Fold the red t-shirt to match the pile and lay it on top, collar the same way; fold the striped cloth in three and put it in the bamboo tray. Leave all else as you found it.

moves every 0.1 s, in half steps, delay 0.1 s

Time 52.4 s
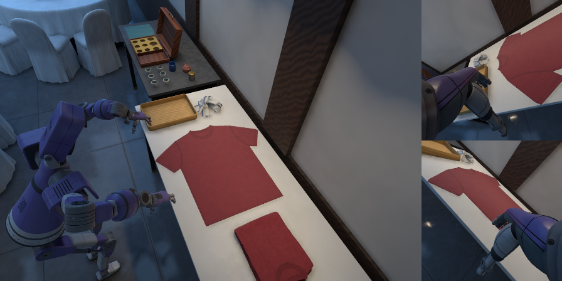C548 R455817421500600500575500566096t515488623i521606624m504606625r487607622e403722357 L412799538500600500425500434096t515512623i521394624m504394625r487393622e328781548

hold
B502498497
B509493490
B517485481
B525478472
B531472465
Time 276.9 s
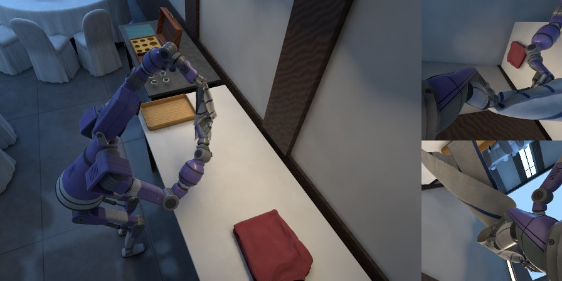C548 R515762525559456568425500566000t515543624i522551626m505548626r488547621e463821431 L500709531566571527459503591000t515460625i521448626m507449626r487453622e412725557

hold
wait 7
R493498493496500504500 L501498499
R484496487494502508500 L504496496
R483496483493502510500 L504494493500502500500
R482496484491502511500 L503496494
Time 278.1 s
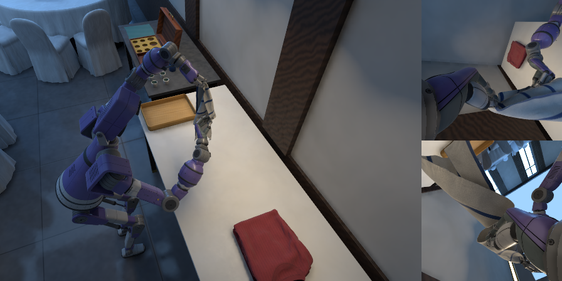C548 R513761523562461568425498566000t515543624i522551626m505548626r488547621e464819426 L501708530566571526460503591000t515460625i521448626m507449626r487453622e413724556

R479494484490502513500m501486492 L504496496
R477494483490502513500 L507496496497500500500
R476494482490502513500 L507496493497502500500
R476494482491502514500e510466451 L507498493
R476492482490502516500t507539476e510462453 L506498494
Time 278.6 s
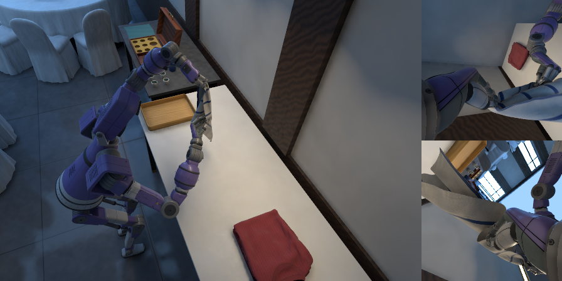C548 R508760518567475570427496568000t514544624i522551626m503548626r488547621e466811412 L503707529566571524461505592000t515460625i521448626m507449626r487453622e414724553

R475490480490504516500e506466463 L506496494499502501500
R473488479489504517500 L507498493
R475490480489502517500 L509500492
R475490480489502517500 L509500492
R473488479486504517500 L509500492497502500500
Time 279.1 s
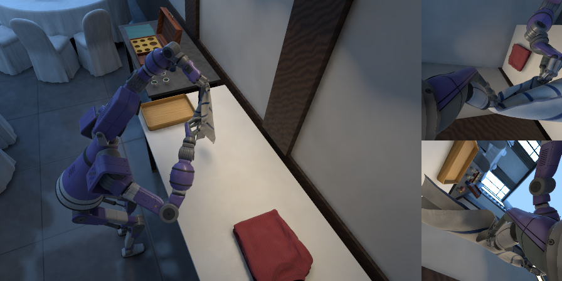C548 R501758513572493569430492571000t514544624i522550626m503548626r488547621e468803404 L505707527566572523462505592000t515460625i521448626m507449626r487453622e416723549

R472486480486504517500 L509502492
R473486482487504518500 L509504492
R475486480487502518500 L509502492500502500500
R475484480486502520500 L510504490499504501500
R475484480486504520500 L511506489
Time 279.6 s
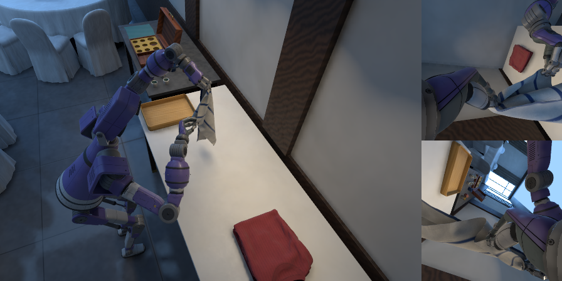C548 R494755507574513566435490575000t514544624i522550626m503548626r488547621e470795402 L507708524566572521464506593000t515460625i521448626m507449626r487453622e418723545

R475484480486504520500 L511506492
R476484482486504520500 L511506492499502499500
R475484483486504520500 L511508489497502500500
R477484483486504520500 L511510489
R479484482486504520500 L511510489497502500500
